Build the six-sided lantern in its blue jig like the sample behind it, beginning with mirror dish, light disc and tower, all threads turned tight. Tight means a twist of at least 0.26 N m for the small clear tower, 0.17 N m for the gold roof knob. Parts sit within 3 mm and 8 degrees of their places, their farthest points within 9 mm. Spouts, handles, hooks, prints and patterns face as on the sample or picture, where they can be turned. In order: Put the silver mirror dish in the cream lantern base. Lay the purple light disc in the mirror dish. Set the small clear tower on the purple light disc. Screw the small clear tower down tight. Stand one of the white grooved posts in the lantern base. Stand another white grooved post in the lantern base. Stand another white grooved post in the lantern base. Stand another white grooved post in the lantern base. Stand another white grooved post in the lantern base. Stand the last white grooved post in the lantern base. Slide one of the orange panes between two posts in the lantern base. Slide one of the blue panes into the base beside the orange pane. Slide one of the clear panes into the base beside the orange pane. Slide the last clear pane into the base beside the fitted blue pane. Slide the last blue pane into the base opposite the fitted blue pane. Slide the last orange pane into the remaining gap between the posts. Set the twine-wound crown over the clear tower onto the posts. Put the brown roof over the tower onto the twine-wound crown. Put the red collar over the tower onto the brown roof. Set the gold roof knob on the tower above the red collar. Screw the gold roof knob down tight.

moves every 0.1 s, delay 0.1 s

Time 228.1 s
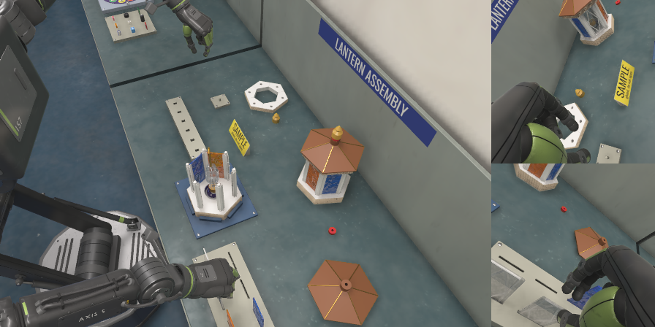C553 R486708322506600502591493541018t515530624i523563625m506563625r490540565l479539559e401631275 L465682496501600500409501542012t515473625i515434625m506457574r490460566l478461559e372628532

hold
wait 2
R499499501
R499499502
hold
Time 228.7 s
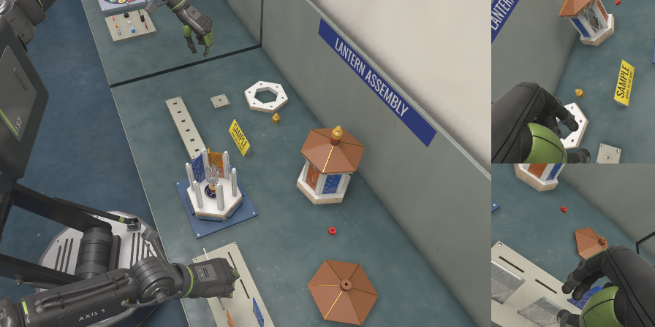C553 R486708322507600502591493541018t515530624i523563625m506563625r490540565l479539559e401631275 L465681496501600500409501542012t515473625i515434625m506457574r490460566l478461559e372628532

hold
hold
R498505500
R498511500
R498513499
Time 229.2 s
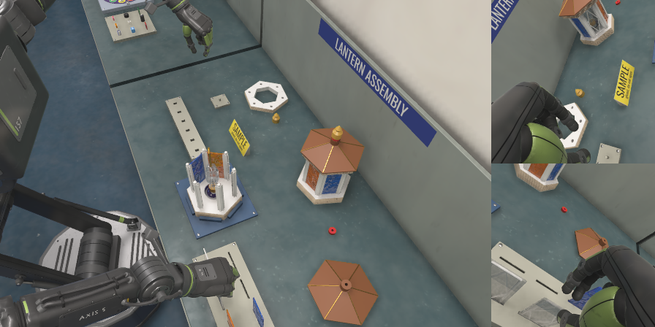C553 R486709322507600502591493541018t515530624i523563625m506563625r490540565l479539559e401631276 L465681496501600500409501542012t515473625i515434625m506457574r490460566l478461559e372628532

R498511499
R498507500
hold
hold
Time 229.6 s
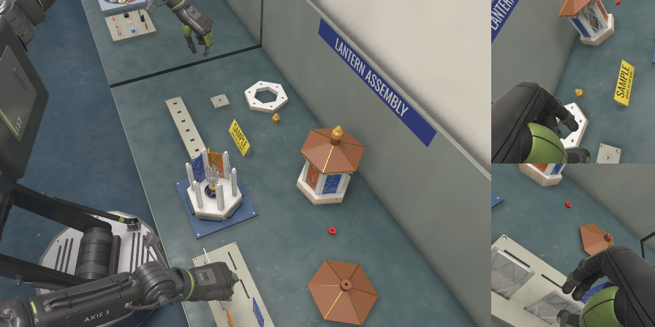C553 R486714322506600502591494541018t515530624i523563625m506563625r490540565l479539559e402632276 L465682496501600500409501542012t515473625i515434625m506457574r490460566l478461559e372628532

hold
Rt500504500i500496500m500495500
hold
Rt500504500i500495500m500495500
Rt500504500i500495500m500495500
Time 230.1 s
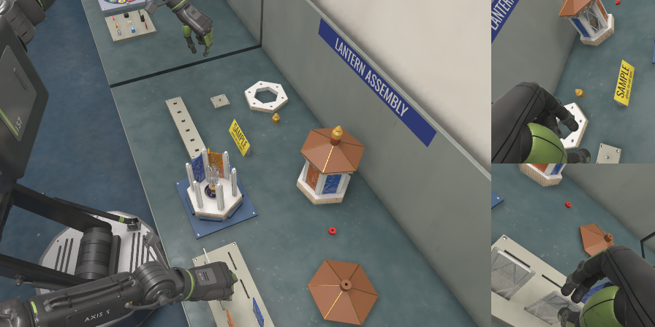C553 R486714322507600502591493541011t515534624i523560625m506559625r490540565l479539559e402632276 L465681496501600500409501542012t515473625i515434625m506457574r490460566l478461559e372628532

Ri500495500m500495500
Rt500504500i500495500m500495500
Rt500504500i500495500m500495500
Rt500504500i500496500m500499500
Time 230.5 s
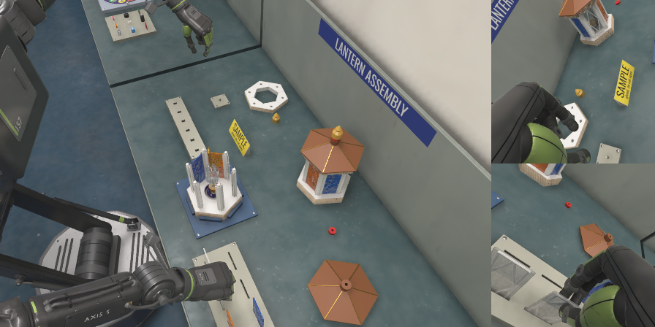C553 R486714322507600502591493541001t515537624i524554626m506553626r490540565l479539559e402632276 L465681496501600500409501542012t515473625i515434625m506457574r490460566l478461559e372628532

Rt500504499i499498499m500498499
Rt501510496i499497498m500496497r500500498l500500498
Rt501514494i498494497m499493496r500500497l501500497
Rr500500497
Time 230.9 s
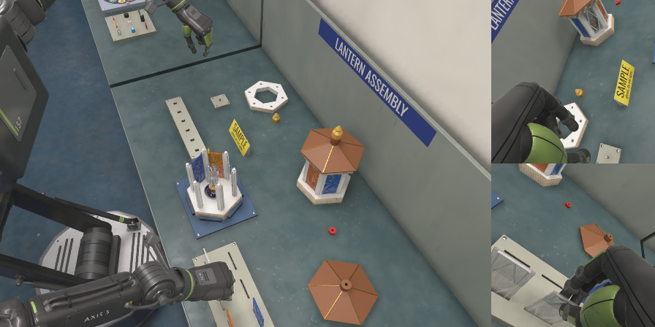C553 R486714322506600502591493541000t515539624i523553625m507553625r490540564l479539558e402632276 L465682496501600500409501542012t515473625i515434625m506457574r490460566l478461559e372628532

R499494500i499493497m499493496r500500497l501501497
R499485500r500500497
R500477503m500493497l500500498
R501474509i498494498r500500497l500500498
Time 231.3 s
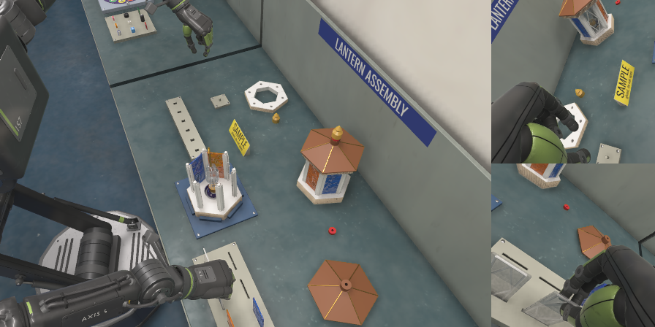C553 R486710322507600502591493541000t515539624i524552625m506552625r490540561l479540555e401632276 L465682496501600500409501542012t515473625i515434625m506457574r490460566l478461559e372628532

R503471520
R506471534r500501497l500501498
R509471543
R509472546500501501500
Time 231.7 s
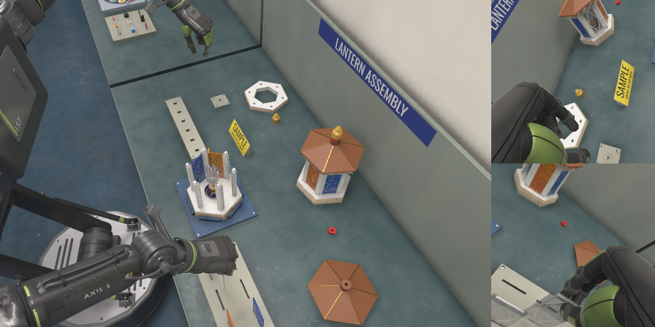C553 R488698333507600502591493541000t515539624i523552625m506552625r490541557l479541552e403629277 L465681495501600500409501542012t515473625i515434625m506457574r490460566l478461559e372628532

R509473546t502513496r499501499l500501499e528485522
R509474546
R509473546
R508474545r500502499
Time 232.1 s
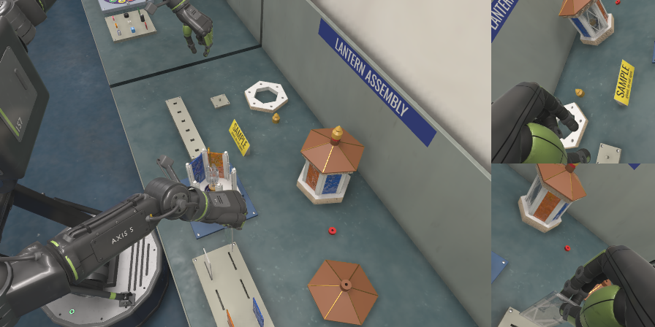C553 R493686354506600502591494540000t515539624i523552625m506552625r490542556l478542551e415623286 L465682496501600500409501542012t515473625i515434625m506457574r490460566l478461559e372628532

R508474546500500500500
R508473546e525483535
R505473546e522481536
R502473546500501500500
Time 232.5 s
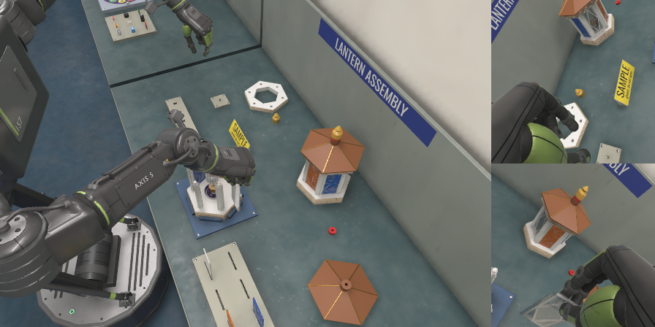C553 R497675374505600501591495540000t515539624i523552625m506552625r490543556l478542551e426617299 L465681496501600500409501542012t515473625i515434625m506457574r490460566l478461559e372628532

R496475546
R490474545
R485482543e510486533
R483498540500500500500e510491533
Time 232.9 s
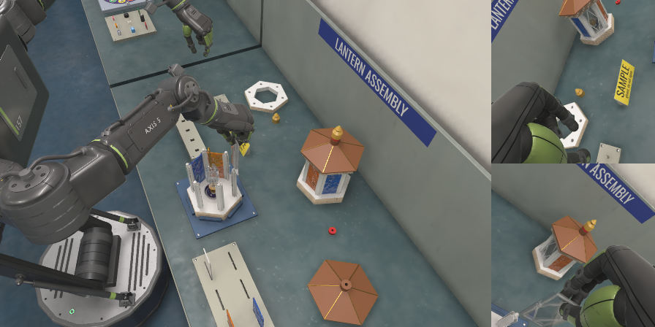C553 R494665395505600501592495540000t515539624i523552625m506552625r490543556l478542551e434610314 L465682496500600500409501542012t515473625i515434625m506457574r490460566l478461559e372627532

R487511529
R494519512
R498517501
hold
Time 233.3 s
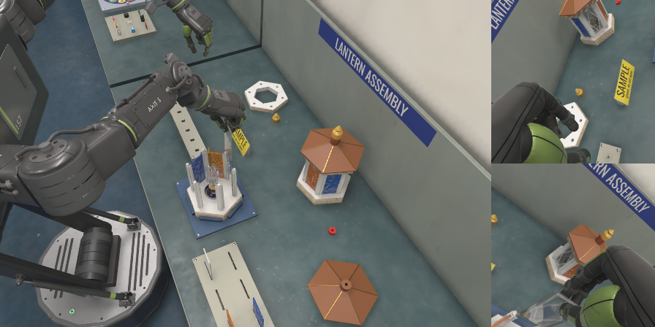C553 R490670406505600501592495539000t515539624i523552625m506552625r490543556l478542551e437609323 L465682496501600499409501542012t515473625i515434625m506457574r490460566l478461559e372627532

R498500498500500500500
hold
hold
hold
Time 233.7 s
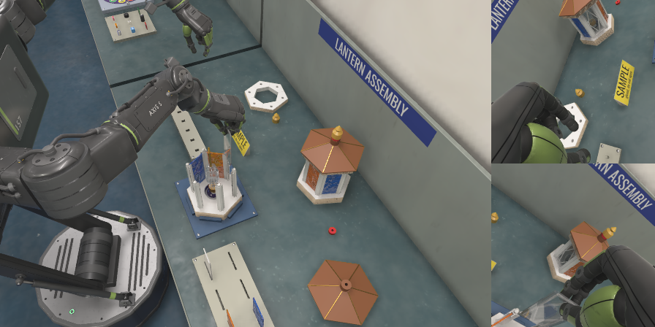C553 R490671405505600501592495539000t515539624i523552625m506552625r490543556l478542551e437610323 L465682496501600500409501542012t515473625i515434625m506457574r490460566l478461559e372627532

hold
R500499497
hold
hold
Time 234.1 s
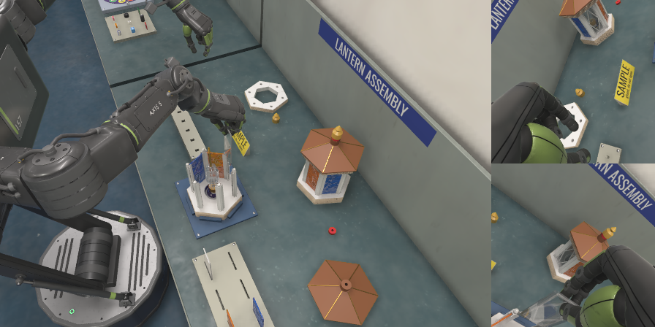C553 R490671405505600501592495539000t515539624i523552625m506552625r490543556l478542551e437610323 L465682496501600499409501542012t515473625i515434625m506457574r490460566l478461559e372627532

hold
R499503499501500498500 Le500505500
R499506499502500496500
R498505498
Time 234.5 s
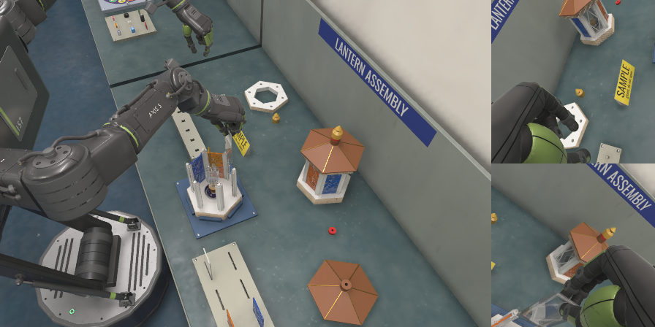C553 R490673405507600502592493539000t515539624i523552625m506552625r490543556l478542551e437611323 L465682496501600500409501542012t515473625i515434625m506457574r490460566l478461559e372628532

hold
hold
hold
R499502499501499500500
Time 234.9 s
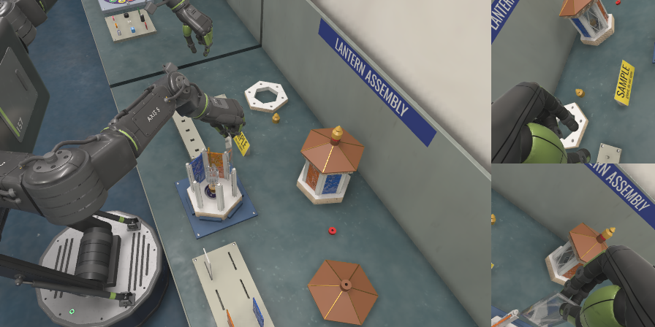C553 R490673405508600503592492539000t515539624i523552625m506552625r490543556l478542551e437612322 L465681496501600500409501542012t515473625i515434625m506457574r490460566l478461559e372629532

R499505499501498500500
R499507498
R499506498
hold
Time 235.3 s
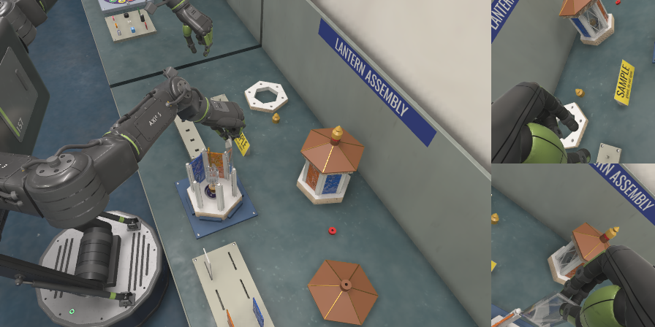C553 R491676405508600503591491541000t515539624i523552625m506552625r490543556l478542551e438614322 L465682496501600500409501542012t515473625i515434625m506457574r490460566l478461559e372629532

hold
hold
R499509499
R499520499
